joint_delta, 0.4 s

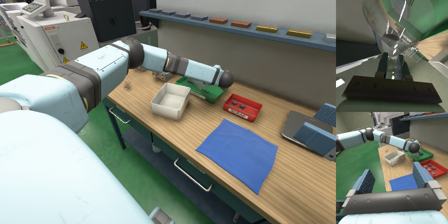R joints 27 13 -20 129 -109 64 -17, 473 -44 1181, 25 97 -7, 97 -25 -3, 94. L joints 86 32 -105 78 -159 102 -35, 770 375 1029, 44 85 -27, -82 26 -51, 22. Torso joints 316. Camera 130 55 1391, 54 48 -69, 66 -75 0

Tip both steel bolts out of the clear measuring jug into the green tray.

R505498501501499504506500 L542505433505519491511478 T495
